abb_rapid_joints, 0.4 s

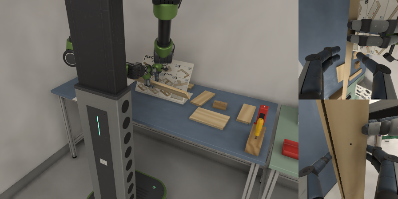R joints -28 21 62 5 -93 -145, 401 28 195, -77 8 -63, -62 10 77, 78, tips 0 -47 145, 12 48 146, -12 48 146. L joints -67 -22 105 -78 -57 -90, 358 -20 223, 58 -10 -81, 80 -13 59, 40, tips 0 29 145, 12 -28 146, -12 -28 146. Torso joints 823. Base. Camera -880 -673 905, 76 42 -50, 48 -88 -1
T_ROB_R: MoveAbsJ [-28.0,21.3,61.8,5.0,-92.7,-144.8], vmax, fine, tool0;
T_ROB_R: g_MoveTo 77.8;
T_ROB_R: Set_thumb [0.0,-47.2,144.7];
T_ROB_R: Set_index [11.5,47.7,146.5];
T_ROB_R: Set_middle [-11.5,47.7,146.2];
T_ROB_L: MoveAbsJ [-66.9,-22.1,104.5,-78.4,-56.9,-89.9], vmax, fine, tool0;
T_ROB_L: g_MoveTo 39.6;
T_ROB_L: Set_thumb [0.0,29.1,145.3];
T_ROB_L: Set_index [11.5,-27.6,146.4];
T_ROB_L: Set_middle [-11.5,-27.6,146.4];
Set_torso [823.5];
Set_base [0.0,0.0,0.0];

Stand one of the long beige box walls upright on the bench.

T_ROB_R: MoveAbsJ [-28.0,21.4,61.8,4.9,-92.9,-144.7], vmax, fine, tool0;
T_ROB_R: g_MoveTo 62.9;
T_ROB_R: Set_thumb [0.0,-1.0,130.8];
T_ROB_R: Set_index [11.5,6.8,138.1];
T_ROB_R: Set_middle [-11.5,6.8,138.1];
T_ROB_L: MoveAbsJ [-64.8,-20.5,100.7,-80.1,-54.4,-87.5], vmax, fine, tool0;
T_ROB_L: g_MoveTo 39.9;
T_ROB_L: Set_thumb [0.0,29.4,145.4];
T_ROB_L: Set_index [11.5,-27.6,146.6];
T_ROB_L: Set_middle [-11.5,-27.6,146.6];
Set_base [-0.1,-0.1,0.0];
